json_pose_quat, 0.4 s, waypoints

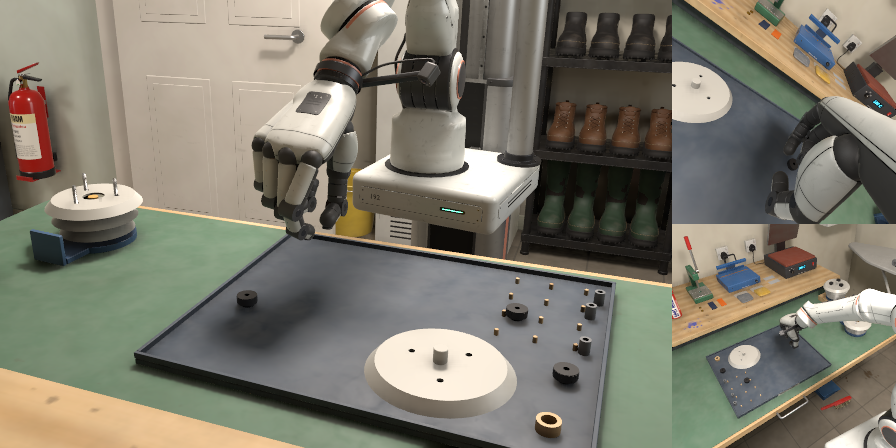R 642 88 920, 6 -2 -100, 100 1 6, 15, tips 24 41 155, 24 93 157, 8 61 105, -14 58 93, -31 56 85. Base. Camera 1359 528 1263, -81 -46 -36, -50 87 0
{"arm": {"position": [0.642, 0.088, 0.920], "rotation": [0.028, 0.703, 0.711, 0.014], "gripper": 0.015, "thumb": [0.024, 0.041, 0.155], "index": [0.024, 0.093, 0.157], "middle": [0.008, 0.061, 0.105], "ring": [-0.014, 0.058, 0.093], "little": [-0.031, 0.056, 0.085]}, "base": [0.000, 0.000, 0.000]}

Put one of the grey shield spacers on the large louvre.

{"arm": {"position": [0.632, 0.241, 0.895], "rotation": [0.012, 0.670, 0.742, 0.010], "index": [0.024, 0.092, 0.156], "little": [-0.030, 0.056, 0.084]}}
